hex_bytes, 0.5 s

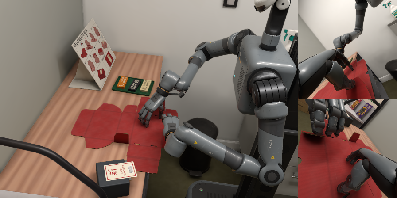R 76 914 1153, -1 100 0, -77 -1 -64, 77, tips 17 -1 123, 28 94 125, 6 93 124, -17 95 121. L 151 863 1034, -5 78 62, 5 62 -78, 50, tips 17 -14 123, 27 -80 124, 6 -80 125, -16 -81 121. Base. Camera 931, 3 56 82, 100 -6 0

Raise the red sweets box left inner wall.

8008008008008008002FA80080080080080080080080080080080080063098D3AB8008008007987F97F3800800800800800800800800800800800800800
